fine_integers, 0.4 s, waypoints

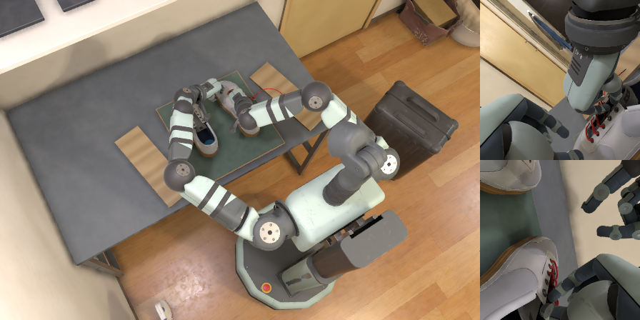R 555 -13 873, 9 -45 -89, 99 10 5, 0, tips 13 31 104, 14 49 105, 6 36 62, -8 34 55. L 597 64 927, 5 -29 -95, -27 92 -30, 9, tips 13 -24 104, 13 -55 105, 5 -37 63, -8 -34 56. Base. Camera -35 455 2260, 26 -23 -94, -52 -85 6
55477,-1279,87270,18432,20149,-3931,0,1286,3123,10393,1365,4853,10490,571,3649,6174,-814,3371,5512,59694,6385,92732,-4361,30644,-4712,928,1268,-2382,10445,1269,-5480,10502,520,-3661,6253,-833,-3355,5573,0,0,0

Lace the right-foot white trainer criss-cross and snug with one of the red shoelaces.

56434,-1631,86470,18352,20108,-3969,169,1293,2879,10459,1367,4973,10474,529,3631,6294,-815,3378,5593,59688,6267,92742,-4401,30648,-4750,936,1274,-2334,10430,1267,-5553,10517,513,-3711,6210,-836,-3385,5531,-8,4,0
